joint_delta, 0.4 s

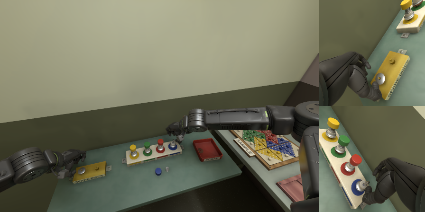R joints 101 59 -116 115 60 -43 48, 519 -200 843, 0 0 -100, 92 39 0, 19, tips 14 18 91, 14 61 91, 5 36 63, -8 34 55, -18 33 48. L joints 82 65 -99 116 56 -46 41, 504 217 817, 0 0 -100, -92 40 0, 23, tips 13 -14 90, 14 -64 92, 5 -37 62, -8 -34 55, -18 -33 50. Torso joints 630. Base. Camera 139 -24 1319, 80 -22 -56, -27 -96 0

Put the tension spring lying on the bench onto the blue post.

R517504508505528485483501t500500500i500500500m500500500r500500500l501500502 L500500500500500500500501t500501500i500500500m500500499r500500500l500500500 B500500500
